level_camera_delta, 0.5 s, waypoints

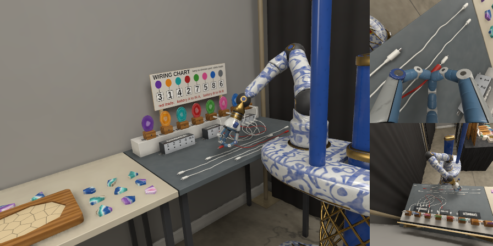R 142 467 1192, -50 83 -25, -76 -28 59, 1, tips 0 -9 133, 5 3 130, -8 7 133. Base. Camera 1347, -3 26 96, 99 11 0

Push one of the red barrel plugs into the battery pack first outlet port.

R508445588500561504499t500513490i488493490m516488485 B500500500
